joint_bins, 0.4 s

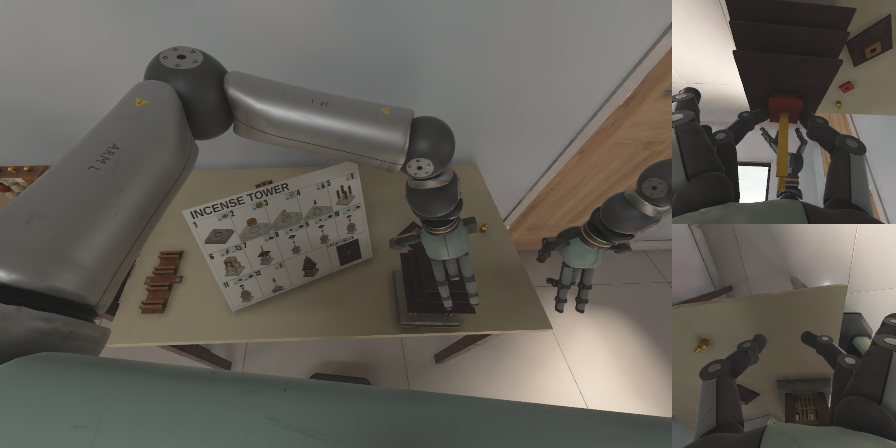R joints 100 69 -125 92 -64 3 -72, 473 -491 113, 0 0 -100, -100 -8 0, 39, tips 0 -29 145, 23 103 129, 0 28 147, -23 103 129. L joints 94 0 -99 99 -57 -4 14, 412 -207 229, 3 -42 -91, 100 8 0, 33, tips 0 26 145, 23 -92 137, 0 -24 146, -23 -93 136. Torso joints 805. Base. Camera 127 3 740, 57 5 -82, 9 -100 0

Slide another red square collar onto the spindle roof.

128 128 128 128 128 128 128 79 128 128 128 128 128 128 128 128 128 128 128 128 128 128 128 128 128 128 128 75 128 132 128 128 128 128 128 123 128 128 128 128 128 128 128 128
